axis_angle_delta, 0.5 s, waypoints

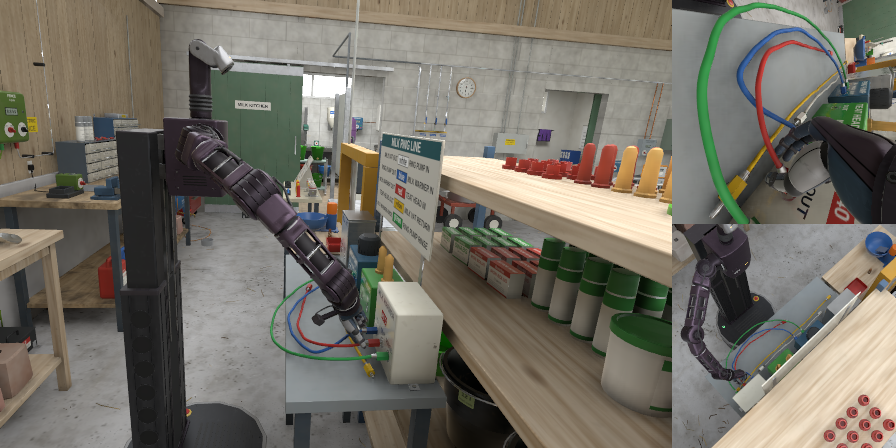R 498 -392 908, 53 -19 -83, -6 96 -26, 23, tips 14 22 105, 21 58 106, 5 57 105, -9 36 49, -18 35 44. Base. Camera 299 -1269 1431, 13 96 -24, 99 -12 6

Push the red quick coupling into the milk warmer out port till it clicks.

position: 0.2 0.2 -0.1; rotation: 0.55 0.60 0.58 0.1; gripper: 1.2; thumb: -0.1 0.6 0.0; index: -0.1 -0.7 0.0; middle: 0.0 -0.4 0.1; ring: 0.0 -0.2 0.7; little: 0.1 -0.2 0.6
base: 0.0 0.0 0.0
